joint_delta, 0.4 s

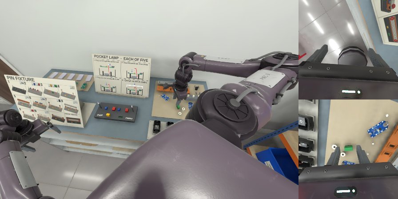R joints 93 110 -112 111 -73 -7 37, 262 -516 95, 0 0 -100, 80 -60 0, 44. L joints 39 -8 1 63 -28 -103 32, 621 128 107, 0 0 -100, 0 -100 0, 110. Torso joints 777. Base. Head -49 52. Camera 103 -60 681, 40 -47 -79, -76 -65 0

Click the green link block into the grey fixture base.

R446499466455592508447500 L501500501501500499500500 T499 B500500500
